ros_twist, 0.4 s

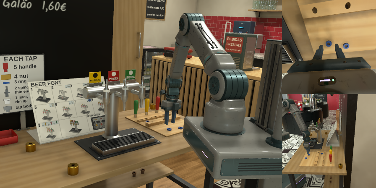R 124 -503 56, 0 1 -100, -86 -50 -1, 40. Base. Camera 531 971 581, -15 -96 -24, -99 14 6

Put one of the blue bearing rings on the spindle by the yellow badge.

twist: {linear: {x: 0.001, y: 0.002, z: -0.014}, angular: {x: 0.00, y: 0.00, z: 0.00}}
gripper: {position: 0.040}
cmd_vel: {linear: {x: 0.000, y: 0.000}, angular: {z: 0.000}}
